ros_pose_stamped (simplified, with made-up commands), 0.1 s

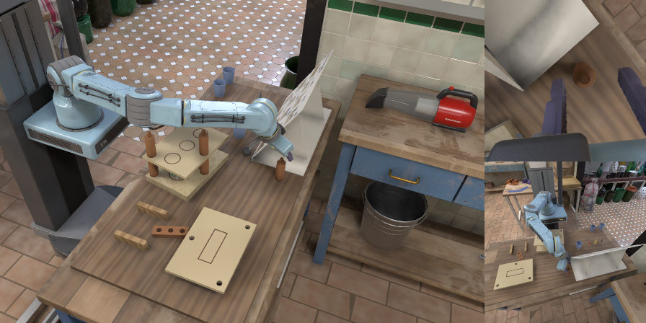R 791 61 137, 23 41 -88, 87 -50 0, 50. Base. Camera 1038 -972 1049, -25 69 -68, 93 37 4
pose: {position: {x: 0.7908, y: 0.0611, z: 0.1373}, orientation: {x: -0.839, y: -0.487, z: -0.210, w: 0.122}}
gripper: {position: 0.0503}
base: {forward: 0.0000, left: 0.0000, turn_left: 0.000}

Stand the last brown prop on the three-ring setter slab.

pose: {position: {x: 0.7926, y: 0.0623, z: 0.1273}, orientation: {x: -0.840, y: -0.487, z: -0.206, w: 0.121}}
base: {forward: 0.0000, left: -0.0002, turn_left: 0.000}
